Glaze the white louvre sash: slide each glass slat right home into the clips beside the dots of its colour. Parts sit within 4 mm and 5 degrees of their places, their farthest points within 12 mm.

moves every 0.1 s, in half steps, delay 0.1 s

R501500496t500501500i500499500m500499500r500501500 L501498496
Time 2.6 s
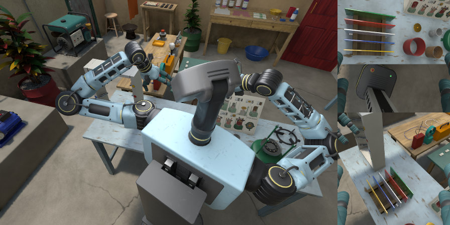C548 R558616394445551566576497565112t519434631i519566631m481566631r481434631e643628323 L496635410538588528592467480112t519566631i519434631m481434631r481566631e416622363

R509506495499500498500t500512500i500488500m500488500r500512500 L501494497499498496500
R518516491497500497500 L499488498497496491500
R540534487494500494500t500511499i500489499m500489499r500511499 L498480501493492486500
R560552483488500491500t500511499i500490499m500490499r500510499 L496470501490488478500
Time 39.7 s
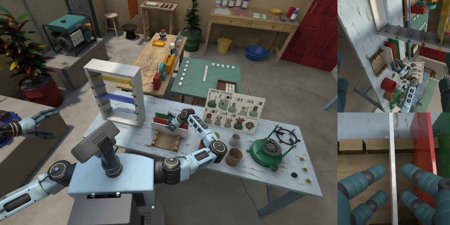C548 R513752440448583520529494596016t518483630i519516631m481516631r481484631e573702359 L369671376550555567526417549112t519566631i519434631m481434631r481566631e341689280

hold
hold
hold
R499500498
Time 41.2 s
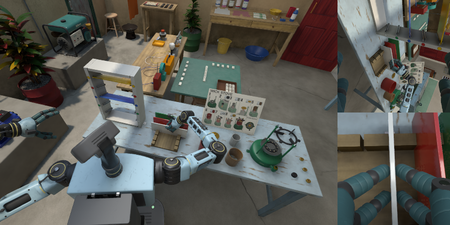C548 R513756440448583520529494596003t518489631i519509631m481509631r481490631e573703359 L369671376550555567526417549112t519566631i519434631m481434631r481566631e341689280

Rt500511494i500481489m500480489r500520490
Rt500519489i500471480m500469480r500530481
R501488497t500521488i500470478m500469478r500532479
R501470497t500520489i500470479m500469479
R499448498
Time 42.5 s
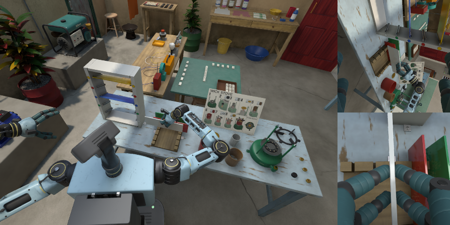C548 R501733434452582532528480594000t518491630i519506630m481507630r481491630e574698357 L369671376550555567526417549112t519566631i519434631m481434631r481566631e341689280

R343480468547498489500e451514575
R340494475547498489500
R339506484550500490500
R340516492550500490500
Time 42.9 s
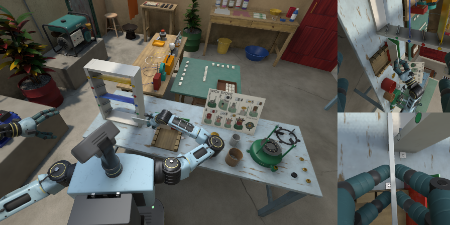C548 R478729430458576550526457587000t518491630i519506630m481507630r481491630e568700367 L369671376550555567526417549112t519566631i519434631m481434631r481566631e341689280

R340524499550500490500
R342530504550500490500e358550588
R343534506549498489500
R344536510551498488500
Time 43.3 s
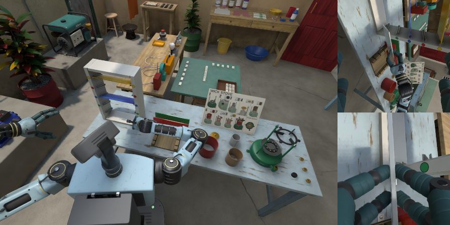C548 R454732430462563567523436573000t518491630i519506630m481507630r481491630e550707382 L369671376550555567526417549112t519566631i519434631m481434631r481566631e341690280

R345538512551498488500
R347536513551500488500e338536527
R352534514549500489500e339528514
R370528511543500489500e356516503
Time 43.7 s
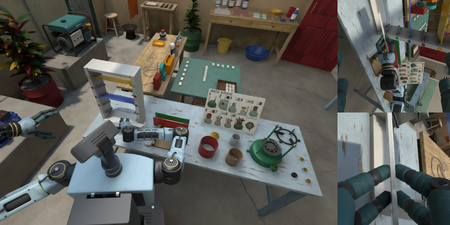C548 R430737433465546581518418555000t518491630i519506630m481507630r481491630e526714390 L369671376550555567526417549112t519566631i519434631m481434631r481566631e341689280

R396522508535498491500
R432514506525498493500
R463508503
hold
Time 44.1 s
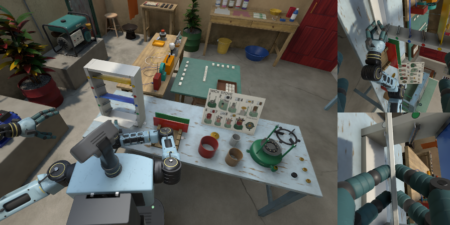C548 R412741435466531589514408537000t518491630i519506630m481507630r481491630e507716390 L368671376550555567526417549112t519566631i519434631m481434631r481566631e341689280

hold
hold
hold
R504498499
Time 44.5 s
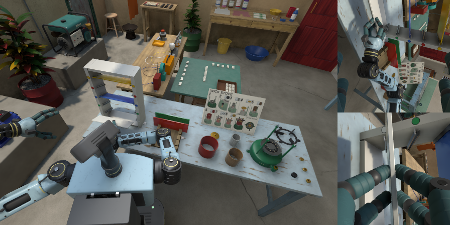C548 R409741435466529590513407535000t518491630i519506630m481507630r481491630e504717390 L369671376550555567526417549112t519566631i519434631m481434631r481566631e341689280

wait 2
R506498498
hold
R506496498
hold
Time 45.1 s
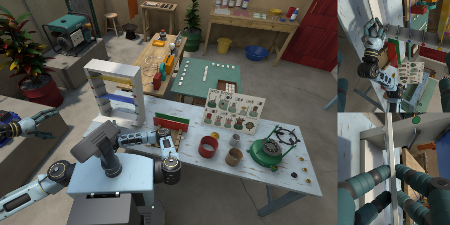C548 R410742435466529590513407535000t518491630i519506630m481507630r481491630e505717390 L369671376550555567526417549112t519566631i519434631m481434631r481566631e341689280

hold
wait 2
R509504512503498503500
R516510526506496504500
R522518543506494506500
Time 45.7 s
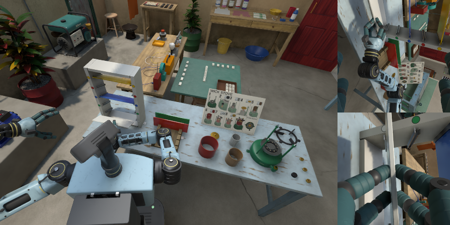C548 R410741435466529590513407535000t518491630i519506630m481507630r481491630e505717390 L369671376550555567526417549112t519566631i519434631m481434631r481566631e341689280

R524522553506494506500
R522524549505496507500
R520524542e513502500
R518522532502500506500
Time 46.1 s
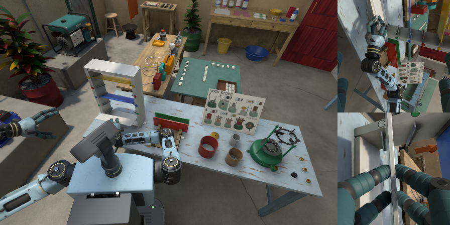C548 R413745443463525589515407532000t518491630i519506630m481507630r481491630e509718390 L369671376550555567526417549112t519566631i519434631m481434631r481566631e341689280

R518520525
R515520522502500499500
R513520523501500496500
R508518527500502494500
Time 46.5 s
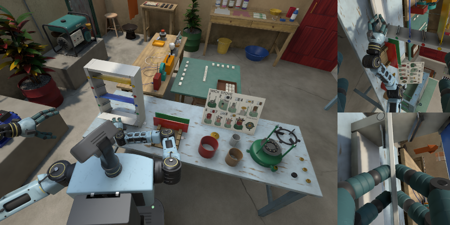C548 R415748448462524589517407532000t518491630i519506630m481507630r481491630e510719390 L369671376550555567526417549112t519566631i519434631m481434631r481566631e341689280

R507516531500504494500
R507516542501508496500
R508518550499510496500
R514524561e470496500
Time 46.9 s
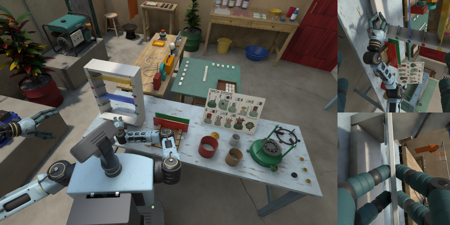C548 R415752453463525590515406532000t518491630i519506630m481507630r481491630e509719389 L369671376550555567526417549112t519566631i519434631m481434631r481566631e341689280

R518528566499506498500
R521530569
R522528566
R521524556
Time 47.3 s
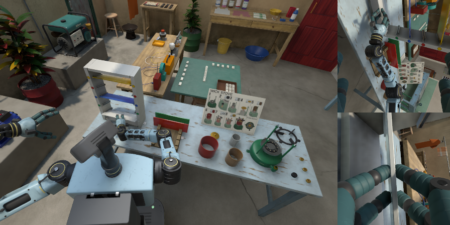C548 R417756463467526591515406532000t518491630i519506630m481507630r481491630e505719389 L369671376550555567526417549112t519566631i519434631m481434631r481566631e341689280

R517520547
R516514537
R513512529
R512508521
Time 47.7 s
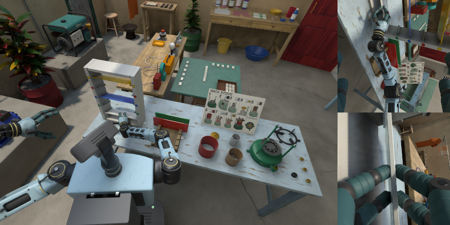C548 R419760471467526591515406532000t518491630i519506630m481507630r481491630e502720388 L369671376550555567526417549112t519566631i519434631m481434631r481566631e341689280

hold
hold
hold
hold
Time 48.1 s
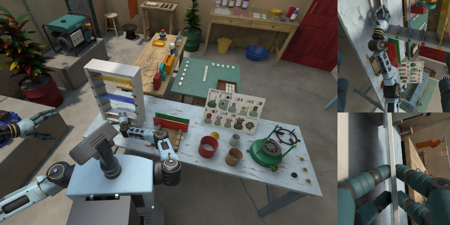C548 R419760471466526591515406532000t518491630i519506630m481507630r481492630e501720388 L368671375550555567526417549112t519566631i519434631m481434631r481566631e341689280

hold
R509504514t500515492i500477485m500476485r500524486
R508502510t500505498i500491496m500491496r500509496
R506500504t500499500i500501500m500501500r500499500
R505496496t500497500i500503500m500503500r500497500
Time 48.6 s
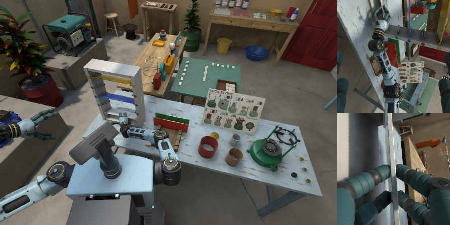C548 R419760471467526591515406532000t519491630i519507630m481507630r481491630e502720388 L369671375550555567526417549112t519566631i519434631m481434631r481566631e341689280

R500490483t500496500i500504500m500504500r500496500
R494480462t500497500e515490507
R497464429496500501500
R507452402492500503500
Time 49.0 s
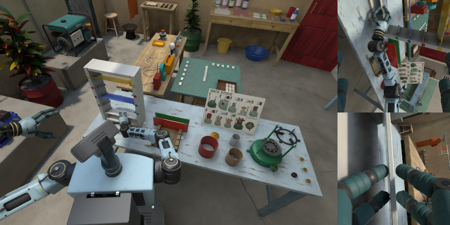C548 R419759470467526591515406532008t519486630i519511631m481511631r481487630e503720388 L369671377550555567526417549112t519566631i519434631m481434631r481566631e341689280

R532442388481500505500t500501500i500504500m500504500e586478513
R561438386467498508500t500500501r500499500e609470512
R590440397457498509500t500499501i500504500r500498501e627460505
R609442407451496511500t500498501e638456494
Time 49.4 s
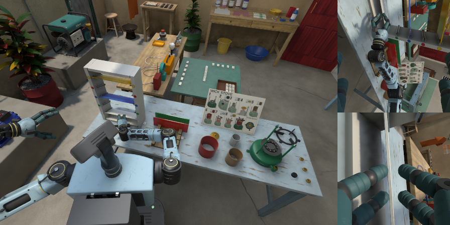C548 R422752455466532589517410539011t519486630i519514631m481514631r481486630e514717390 L369671376550555567526417549112t519566631i519434631m481434631r481566631e341690280

R621446424449496512500m500501500e644450481
R629450440447496513500e646446468
R636454459447498513500m500501500e641444455
R642458474445498514500e636442442
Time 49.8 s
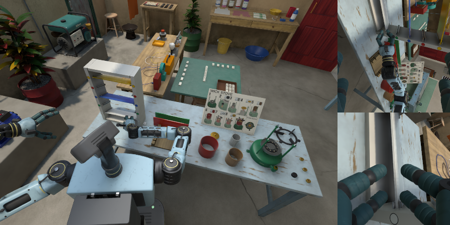C548 R439744442462551577521424561015t519485631i519516631m481515631r481485631e536710389 L369671376550555567526417549112t519566631i519434631m481434631r481566631e341690280

R643462490445498514500e623438436
R644466505445496514500
R642466523446496515500
R641468536446498515500
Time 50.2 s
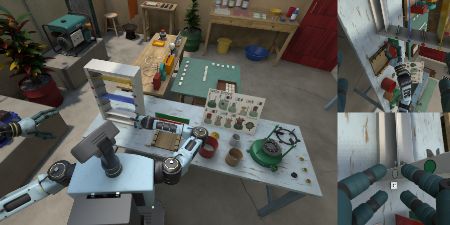C548 R460740440458568560524445580015t519484631i519516631m481516631r481484631e555702380 L369671376550555567526417549112t519566631i519434631m481434631r481566631e341690280

R637468548446498515500
R633470556448498515500
R629470562448496515500
R619472563452496515500
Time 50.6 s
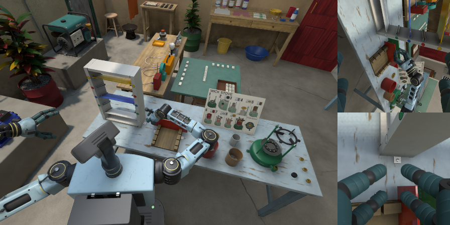C548 R481736446452579538526471592015t519484631i519516631m481516631r481484631e564697373 L369671376550555567526417549112t519566631i519434631m481434631r481566631e341690280

R598476554460496513500
R575480541469498509500
R545488524481500505500
hold
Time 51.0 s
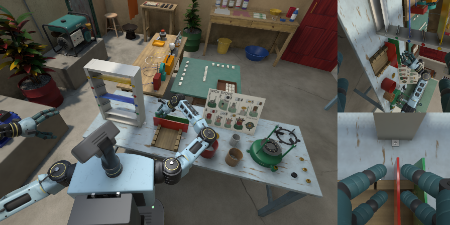C548 R497733455446582518525495597015t519484631i519516631m481516631r481484631e561696376 L369671376550555567526417549112t519566631i519434631m481434631r481566631e341690280

R510496503496500501500
hold
hold
hold
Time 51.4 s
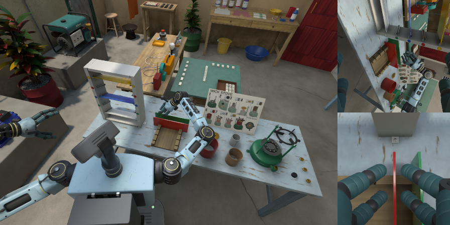C548 R500732456445582514525500597015t519484631i519516631m481516631r481484631e559696378 L369671376550555567526417549112t519566631i519434631m481434631r481566631e341690280

R511508494502502499500
R524520491
R546536485504504499500e528508471
R563548481506504498500e537506461
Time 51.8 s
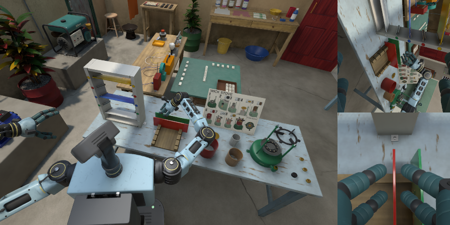C548 R502733456445582515526499597015t519484631i519516631m481516631r481484631e560696377 L369671376550555567526417549112t519566631i519434631m481434631r481566631e341690280

R573558478508504497500
R573562478508504497500
R559564481506504498500
R542564487
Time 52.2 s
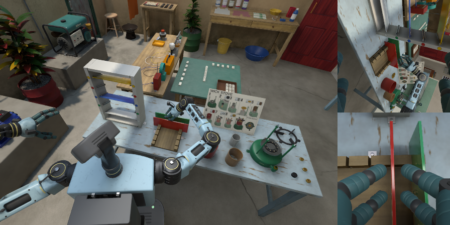C548 R512742453447582519528495596015t519484631i519516631m481516631r481484631e566698371 L369671376550555567526417549112t519566631i519434631m481434631r481566631e341690280

R524562491502502499500
R513556495
R505548496
R501540497
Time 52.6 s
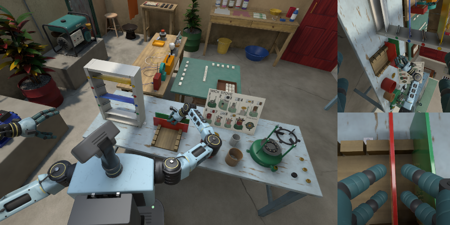C548 R516751452447582521529494596015t519484631i519516631m481516631r481484631e568700367 L369671376550555567526417549112t519566631i519434631m481434631r481566631e341690280

R499526498
hold
hold
hold
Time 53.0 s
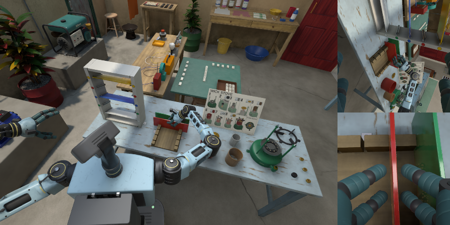C548 R516755452447582521529494596015t519484631i519516631m481516631r481484631e567702368 L369671376550555567526417549112t519566631i519434631m481434631r481566631e341690280

hold
hold
hold
hold
R497498499
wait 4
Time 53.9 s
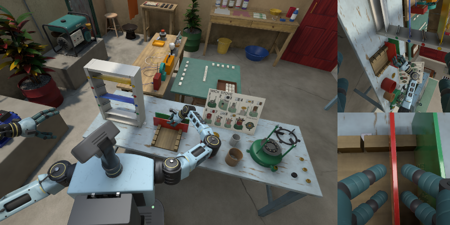C548 R516756452447582521529494596015t519484631i519516631m481516631r481484631e567702368 L369671376550555567526417549112t519566631i519434631m481434631r481566631e341690280

Rt500505500i500496500m500496500r500505500
hold
Rt500505500i500496500m500496500r500505500
Rt500505500i500496500m500496500r500505500
Rt500505500i500496500m500496500r500505500
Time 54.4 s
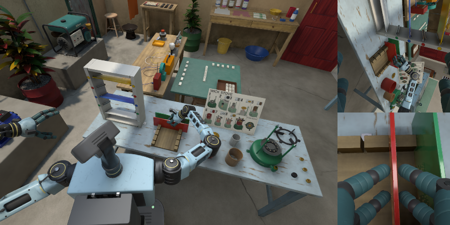C548 R516755452447582521529494596007t519489631i519513631m481512631r481489631e567702368 L369671376550555567526417549112t519566631i519434631m481434631r481566631e341690280

Rt500505500i500496500m500496500r500505500
Rt500504498i500494498m500494498r500506497
Rt500512493i500481490m500481490r500518489
Rt500519488i500470481m500470481r500529481
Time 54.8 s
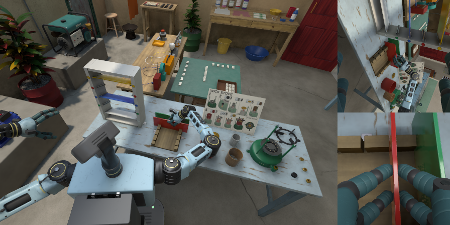C548 R516755452447582521529494596001t519493631i519511631m481510631r481493631e567702368 L369671376550555567526417549112t519566631i519434631m481434631r481566631e341690280

Rt500521487i500468479m500468479r500530479
R501488497t500520488
R501470497
R501448497
R499428496
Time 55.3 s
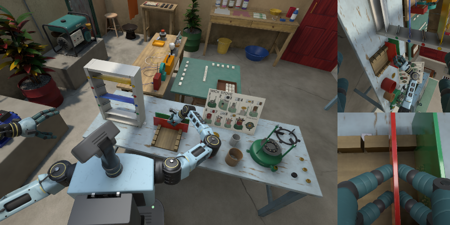C548 R516755452447582521529494596000t519494630i519509630m481509630r481494630e567702368 L369671376550555567526417549112t519566631i519434631m481434631r481566631e341690280

R491408486504500501500
R476390470508500499500
R461380450516500496500
R445378431523500494500
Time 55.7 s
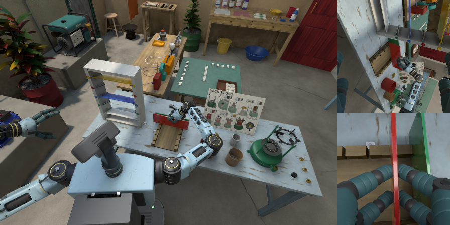C548 R515743451447582522529493595000t519494630i519509630m481509630r481494630e569699366 L369671376550555567526417549112t519566631i519434631m481434631r481566631e341690280

R431384417531500491500e535460445
R418392409535498490500
R404402407537498491500
R391412412537498491500
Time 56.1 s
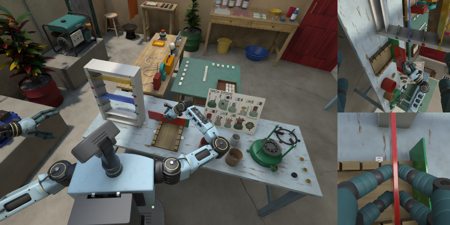C548 R506725441451581534529478593000t519494630i519509630m481509630r481494630e574693358 L369671376550555567526417549112t519566631i519434631m481434631r481566631e341690280

R380418422537498491500
R369424439539498490500
R362428454540498492500
R357432469540498492500e432474599
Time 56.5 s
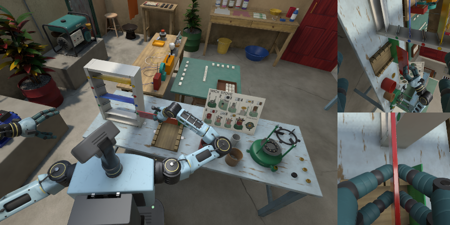C548 R489713429456575549526459587000t519494630i519509630m481509630r481494630e574690359 L369671376550555567526417549112t519566631i519434631m481434631r481566631e341689280

R353434483540498492500e413468611
R352434492540500492500e392460614
R351436501542500491500e373454608
R351436505542500491500e365452596
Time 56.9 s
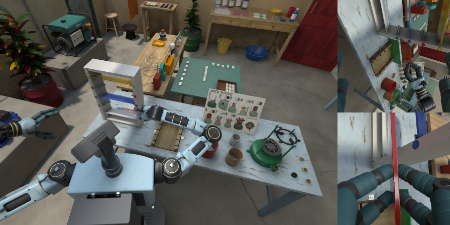C548 R467703426459566563523441577000t519494630i519509630m481509630r481494630e562686375 L369671376550555567526417549112t519566631i519434631m481434631r481566631e341689280

R353436511542498491500e355450581
R354436515542498491500e353452564
R356436519542498491500e350452548
R356436520542500491500t500519489i500469478m500469479r500529480e350454533
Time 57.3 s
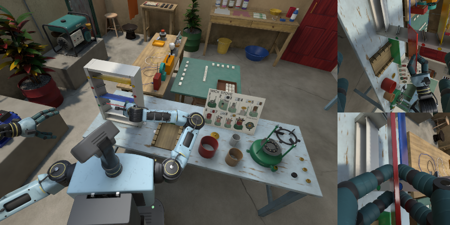C548 R445693428462554575520425564000t519494630i519509630m481509630r481494630e541678389 L369671376550555567526417549112t519566631i519434631m481434631r481566631e341689280

R359436522542500491500e352458520
R363440522540500492500e360460506
R382446520535500491500
R406456517530498493500
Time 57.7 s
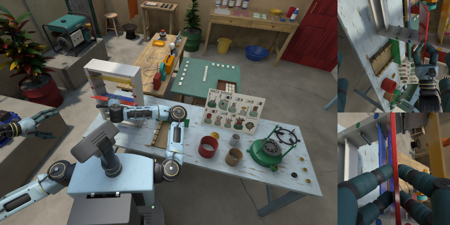C548 R423684432464539585516413547000t519494630i519509630m481509630r481494630e518671393 L369671376550555567526417549112t519566631i519434631m481434631r481566631e341689280

R438470512521498494500
R469480507
hold
hold
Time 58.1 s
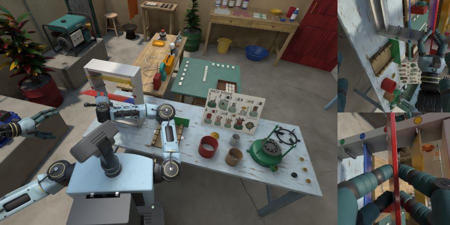C548 R410678434465529589513408536000t519494630i519509630m481509630r481493630e506668392 L368671376550555567526417549112t519566631i519434631m481434631r481566631e341689280

R502498499
hold
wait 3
R506498498
hold
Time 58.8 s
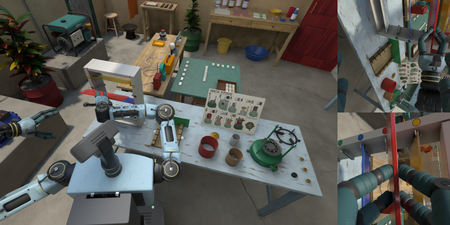C548 R409678435465529589513407535000t519494630i519509630m481509630r481493630e505668392 L369671376550555567526417549112t519566631i519434631m481434631r481566631e341689280

hold
hold
R510504511505498502500
R516512526508496504500
